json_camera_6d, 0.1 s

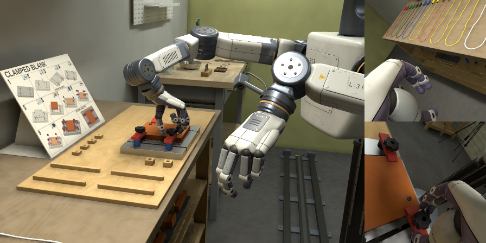R -35 27 1326, 1 96 29, 88 -14 44, 40, tips 15 19 124, 24 74 125, 6 74 125, -10 41 66, -22 39 60. L 102 115 769, -6 96 27, 73 -14 67, 32, tips 15 -23 124, 23 -70 126, 6 -70 125, -10 -40 66, -22 -39 59. Base. Camera 494, 3 -96 -29
{"right": {"position": [-0.035, 0.027, 1.326], "rotation": [-0.466, -0.248, 0.850, 0.885, -0.144, 0.443], "gripper": 0.040, "thumb": [0.015, 0.019, 0.124], "index": [0.024, 0.074, 0.125], "middle": [0.006, 0.074, 0.125], "ring": [-0.010, 0.041, 0.066], "little": [-0.022, 0.039, 0.060]}, "left": {"position": [0.102, 0.115, 0.769], "rotation": [-0.684, -0.243, 0.688, 0.727, -0.144, 0.672], "gripper": 0.032, "thumb": [0.015, -0.023, 0.124], "index": [0.023, -0.070, 0.126], "middle": [0.006, -0.070, 0.125], "ring": [-0.010, -0.040, 0.066], "little": [-0.022, -0.039, 0.059]}, "base": [0.000, 0.000, 0.000]}

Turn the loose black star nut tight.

{"right": {"position": [-0.036, 0.025, 1.326], "rotation": [-0.734, -0.214, 0.645, 0.679, -0.225, 0.698], "gripper": 0.040, "thumb": [0.015, 0.019, 0.124], "index": [0.023, 0.074, 0.125], "middle": [0.006, 0.074, 0.125], "ring": [-0.010, 0.041, 0.066], "little": [-0.021, 0.039, 0.060]}, "left": {"position": [0.103, 0.115, 0.769], "rotation": [-0.684, -0.243, 0.688, 0.727, -0.143, 0.672], "gripper": 0.032, "thumb": [0.015, -0.023, 0.124], "index": [0.023, -0.070, 0.126], "middle": [0.006, -0.070, 0.125], "ring": [-0.010, -0.040, 0.066], "little": [-0.021, -0.040, 0.059]}, "base": [0.000, 0.000, 0.000]}
